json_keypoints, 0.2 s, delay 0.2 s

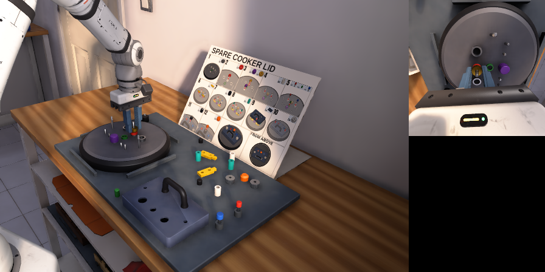R 614 71 79, 0 0 -100, -96 29 0, 24. Base. Camera -113 -517 557, 79 38 -48, 45 -89 3
{"arm": {"points": [613.5, 70.4, 198.8, 634.6, 64.3, 78.8, 592.8, 76.8, 78.7]}, "base": [0.0, 0.0, 0.000]}

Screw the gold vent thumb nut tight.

{"arm": {"points": [613.3, 69.6, 199.7, 625.2, 43.5, 79.6, 602.7, 97.6, 79.8]}, "base": [0.1, 0.0, 0.000]}
